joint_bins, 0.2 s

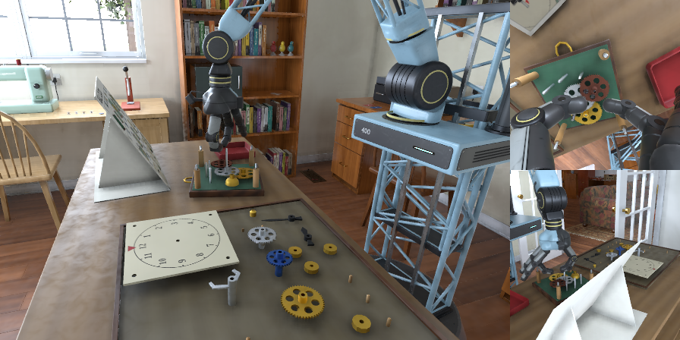R joints 10 27 -12 116 9 38 104, 588 -197 93, 0 0 -100, -67 -75 0, 23, tips 0 -24 158, 30 124 157, 0 22 160, -30 125 157. Torso joints 475. Base. Camera 912 663 396, -42 -83 -38, -89 45 2

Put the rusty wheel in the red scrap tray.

129 131 129 128 129 126 127 38 128 128 128 128 128 128 128 128 128 128 128 128 128 128 128 128
